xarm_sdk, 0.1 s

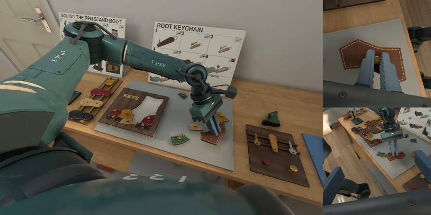R 300 -248 373, 20 91 -36, 98 -20 3, 110. L 431 36 85, -10 -56 -83, -98 19 -1, 10. Base. Head 32 47. Camera 97 42 501, 58 36 -73, 53 -85 0
right.set_servo_cartesian([300.3, -248.1, 372.7, 175.5, -68.8, 82.5])
right.set_gripper_position(850)
left.set_servo_cartesian([431.4, 36.1, 84.8, -179.2, -34.4, -101.2])
left.set_gripper_position(80)
base.move(0.0, 0.0, 0.0)
head.move(32.1, 47.2)

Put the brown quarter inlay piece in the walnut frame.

right.set_servo_cartesian([300.3, -248.1, 372.5, 175.5, -68.8, 82.6])
left.set_servo_cartesian([429.4, 60.8, 86.3, -179.2, -34.4, -85.7])
left.set_gripper_position(1)
